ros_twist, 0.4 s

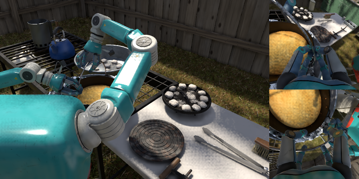R 517 -139 267, -28 36 -89, -47 76 46, 56, tips 0 -33 123, 39 0 123, 0 36 123, -40 0 123. L 406 -119 210, -2 -90 -43, -44 -38 82, 3, tips 0 8 123, 7 0 122, 0 -8 123, -7 0 123. Camera -383 -357 754, 83 0 -56, 0 -100 0

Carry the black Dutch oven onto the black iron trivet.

right_twist: {linear: {x: -0.017, y: 0.023, z: -0.016}, angular: {x: 0.00, y: 0.00, z: 0.00}}
right_gripper: {position: 0.056}
right_thumb: {thumb_x: 0.000, thumb_y: 0.000, thumb_z: 0.000}
right_index: {index_x: 0.000, index_y: 0.000, index_z: 0.000}
right_middle: {middle_x: 0.000, middle_y: 0.000, middle_z: 0.000}
right_ring: {ring_x: 0.000, ring_y: 0.000, ring_z: 0.000}
left_twist: {linear: {x: 0.000, y: 0.000, z: 0.000}, angular: {x: 0.00, y: 0.00, z: 0.00}}
left_gripper: {position: 0.000}
left_thumb: {thumb_x: 0.000, thumb_y: 0.000, thumb_z: 0.000}
left_index: {index_x: 0.000, index_y: 0.000, index_z: 0.000}
left_middle: {middle_x: 0.000, middle_y: 0.000, middle_z: 0.000}
left_ring: {ring_x: 0.000, ring_y: 0.000, ring_z: 0.000}
